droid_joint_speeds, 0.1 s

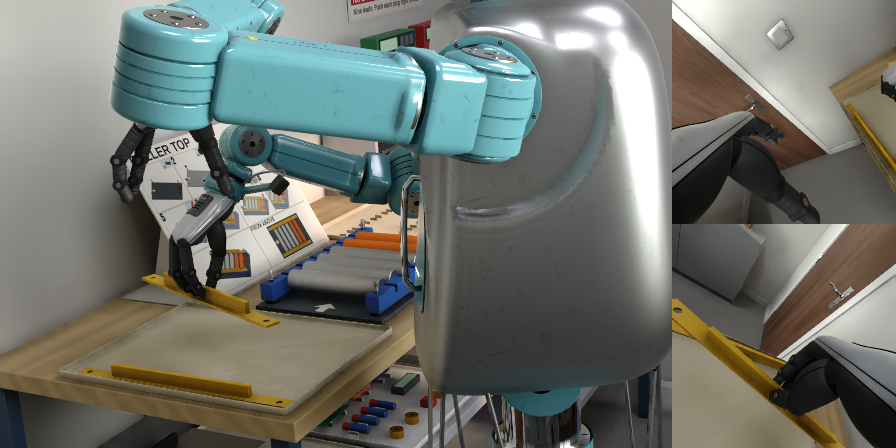R joints 30 33 -22 105 53 -78 -16, 487 -200 117, 0 0 -100, 70 72 0, 3, tips 15 37 124, 21 55 125, 4 55 125. L joints 110 33 -85 129 71 -95 93, 412 89 336, 0 0 -100, -100 0 0, 96, tips 15 12 123, 21 -106 124, 4 -106 125. Torso joints 362. Base. Camera -1 1318 623, 18 -95 -26, -98 -16 -8

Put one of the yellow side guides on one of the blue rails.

[-0.38, 0.15, 0.26, 0.38, -0.43, 0.03, 0.73, 1.00, 0.000, 0.000, 0.000, 0.000, 0.000, 0.000, 0.000, 0.000, 0.000, 0.00, 0.00, 0.00, 0.01, 0.00, 0.00, 0.01, 0.00, 0.000, 0.000, 0.000, 0.000, 0.000, 0.000, 0.000, 0.000, 0.000, 0.000, 0.000, 0.000, 0.00]
